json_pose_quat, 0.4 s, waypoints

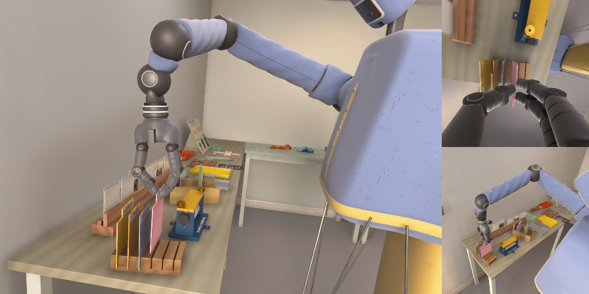R 595 299 205, -9 -2 -100, -96 -27 9, 0, tips 0 -10 176, 15 10 178, -15 9 178. Camera 299 844 428, 25 -95 -17, -96 -27 9
{"arm": {"position": [0.595, 0.299, 0.205], "rotation": [0.035, 0.795, -0.605, -0.029], "gripper": 0.000, "thumb": [0.000, -0.010, 0.176], "index": [0.015, 0.010, 0.178], "middle": [-0.015, 0.009, 0.178]}}

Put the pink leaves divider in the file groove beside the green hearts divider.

{"arm": {"position": [0.597, 0.283, 0.331], "rotation": [0.035, 0.797, -0.602, -0.028], "thumb": [0.000, 0.000, 0.171], "index": [0.015, 0.001, 0.175], "middle": [-0.015, 0.001, 0.174]}}
